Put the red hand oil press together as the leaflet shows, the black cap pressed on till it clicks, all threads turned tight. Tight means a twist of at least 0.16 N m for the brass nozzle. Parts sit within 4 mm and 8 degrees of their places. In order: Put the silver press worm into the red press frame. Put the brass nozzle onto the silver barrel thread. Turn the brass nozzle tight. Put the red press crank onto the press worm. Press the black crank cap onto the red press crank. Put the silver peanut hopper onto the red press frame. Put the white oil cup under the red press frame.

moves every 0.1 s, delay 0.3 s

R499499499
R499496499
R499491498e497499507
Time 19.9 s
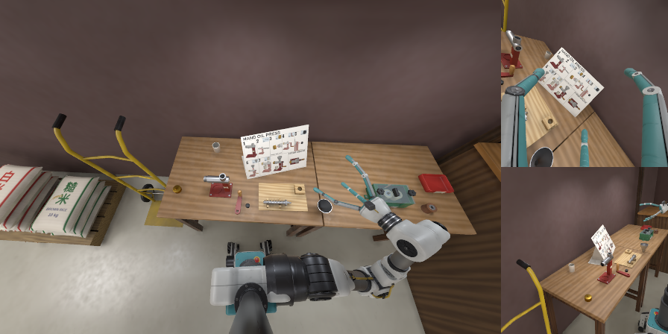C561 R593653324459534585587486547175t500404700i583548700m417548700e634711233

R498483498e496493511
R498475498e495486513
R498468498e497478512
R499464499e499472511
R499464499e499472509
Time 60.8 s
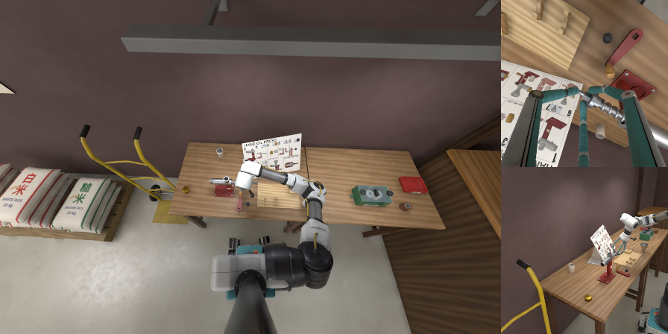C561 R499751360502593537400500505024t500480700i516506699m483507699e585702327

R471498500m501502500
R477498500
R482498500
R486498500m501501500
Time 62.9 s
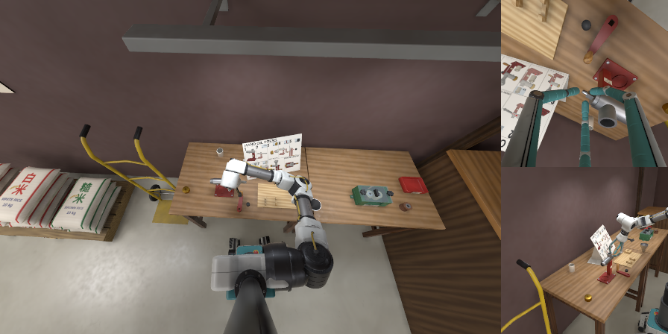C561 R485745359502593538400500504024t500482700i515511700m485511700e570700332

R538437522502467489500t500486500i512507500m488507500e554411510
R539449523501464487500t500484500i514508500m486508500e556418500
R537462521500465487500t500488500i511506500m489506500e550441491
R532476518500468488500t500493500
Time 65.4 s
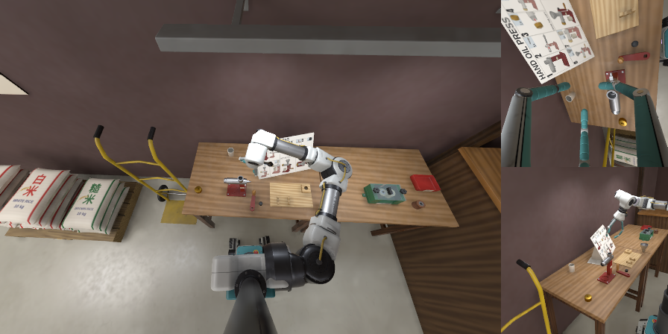C561 R508708371495592539429524434067t500460700i534520700m466520700e596660335

B499570497
B499572497
B499574497
B499575497
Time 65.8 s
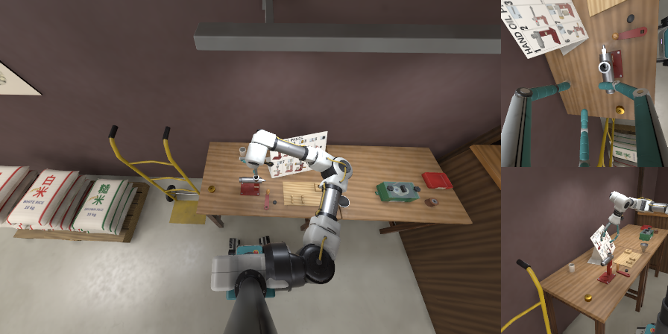C561 R508708371495592539429524434067t500460700i534520700m466520700e593660334

B499575497
B499575497
B499574497
B499573497
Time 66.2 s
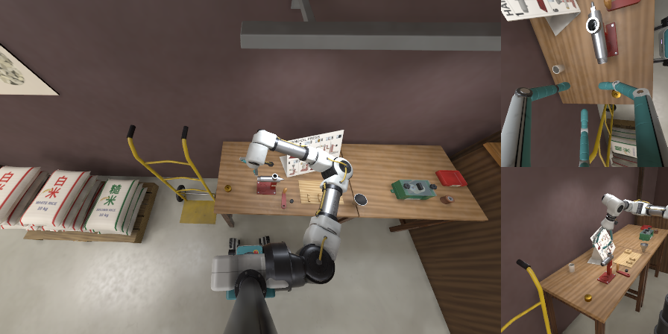C561 R509708371495592539429524434067t500460700i534520700m466520700e594660334

B499570497
B499568497
B499564497
B499560497
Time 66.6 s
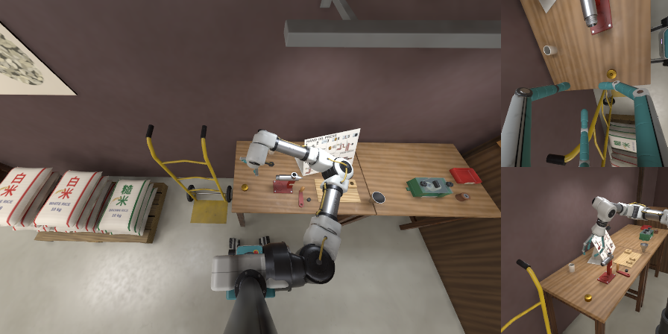C561 R510708371495592539429524434067t500460700i534520700m466520700e599660334

B499556497
B500552498
B500546498
B499540498
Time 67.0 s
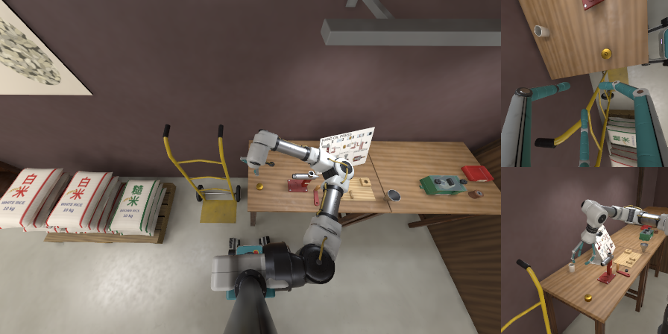C561 R511708371495592539429524434067t500460700i534520700m466520700e601660334

B499535499
B500529499
B500522499
B499515499
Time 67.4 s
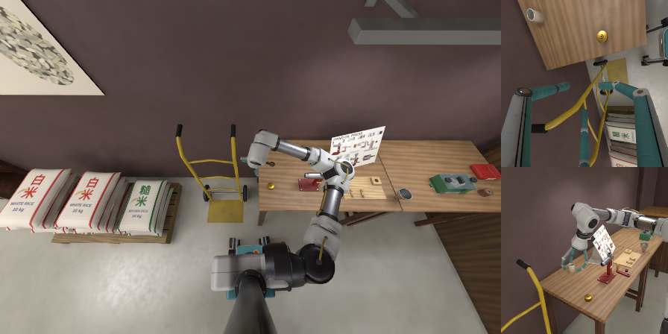C561 R512708371495592539429524434067t500460700i534520700m466520700e600660333

B499508500
hold
hold
hold
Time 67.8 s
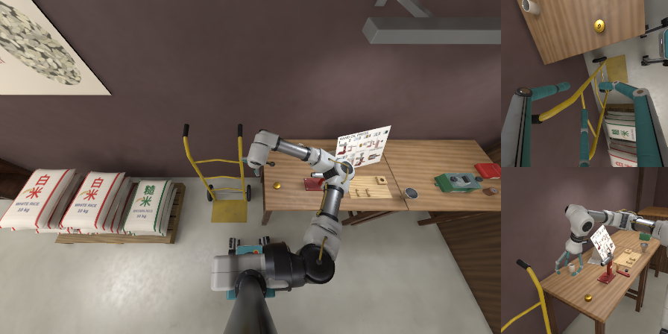C561 R512708371496592539429524434067t500460700i534520700m466520700e602660333

hold
hold
hold
hold
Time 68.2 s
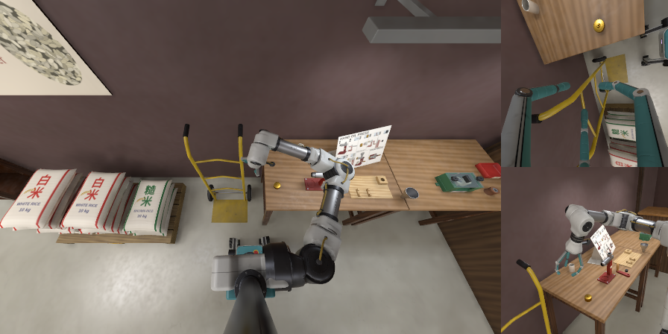C561 R511708371495592539429524434067t500460700i534520700m466520700e601660334

hold
hold
hold
R507503505501494498500
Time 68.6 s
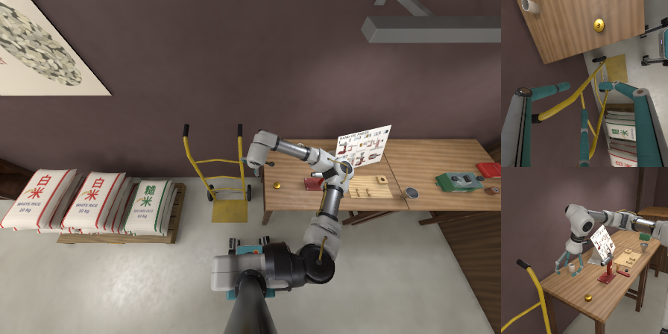C561 R510708371495592539429524434067t500460700i534520700m466520700e599660334

R517510512503487495500
R532522518503477491500
R544534519503468487500
R552546515501463485500
R555556510498460484500
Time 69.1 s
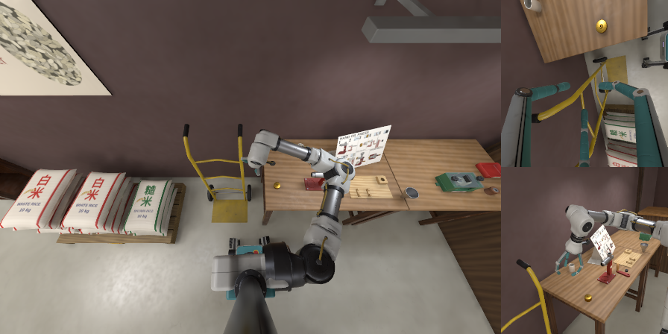C561 R513709373495592539433526430067t500460700i534520700m466520700e602661333

R553562505495461484500
R549566500492463485500
R544569497489467487500
R540570493487470489500e514515483
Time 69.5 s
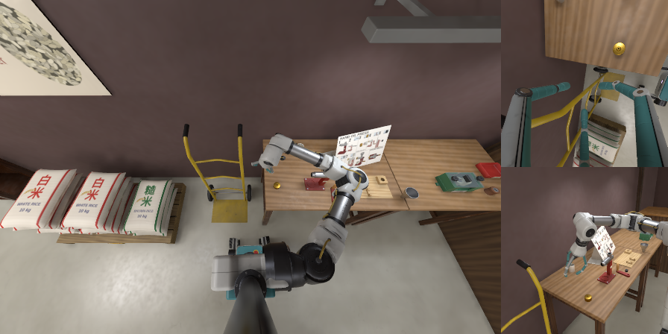C561 R528723379494592538468535412067t500460700i534520700m466520700e616665323

R535570491485475492500
R530567489484479493500
R523559489484484495500
R517550490486488496500
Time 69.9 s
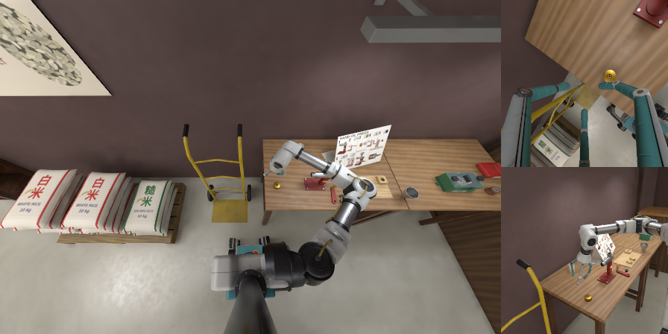C561 R541743378495596528506528404067t500460700i534520700m466520700e623671316

R512538492489492497500
R508526493492495498500
R504515495
hold
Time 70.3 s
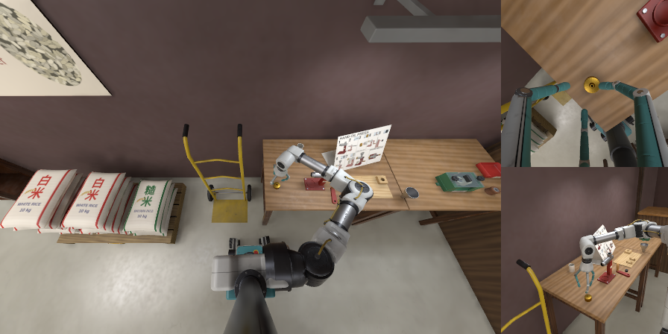C561 R551765374498600509530509405067t500460700i534520700m466520700e622676315

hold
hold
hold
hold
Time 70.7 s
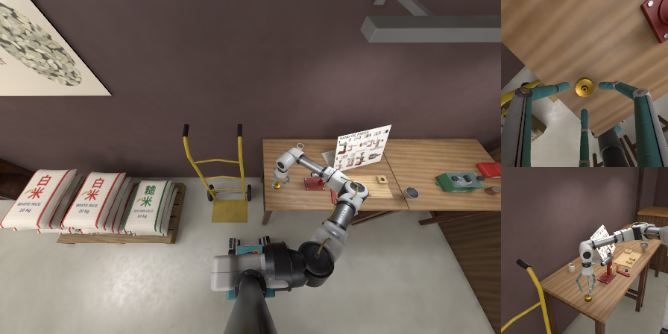C561 R555774372500600500535500406067t500460700i534520700m466520700e620679315

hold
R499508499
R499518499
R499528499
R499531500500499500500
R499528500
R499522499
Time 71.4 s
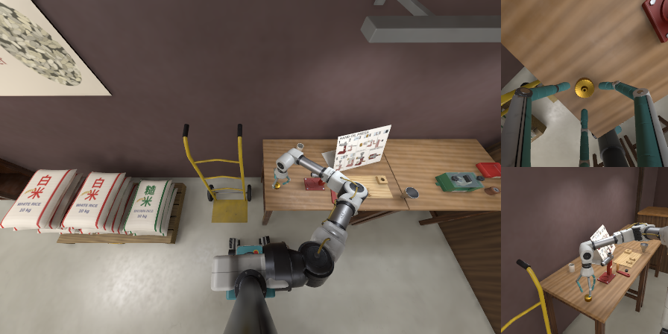C561 R555775372500600500535500406067t500460700i534520700m466520700e620680316

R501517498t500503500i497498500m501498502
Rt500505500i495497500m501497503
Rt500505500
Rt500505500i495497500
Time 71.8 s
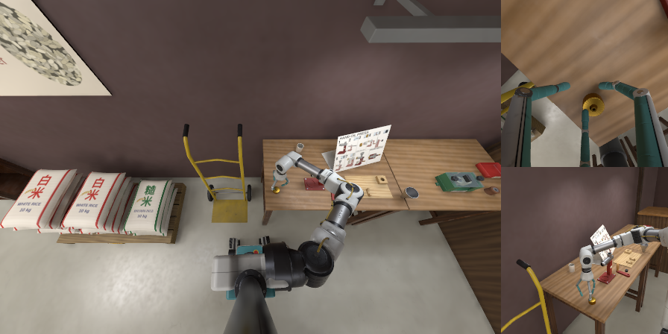C561 R554783372499600499536500407066t500460700i534520700m467521697e618684316

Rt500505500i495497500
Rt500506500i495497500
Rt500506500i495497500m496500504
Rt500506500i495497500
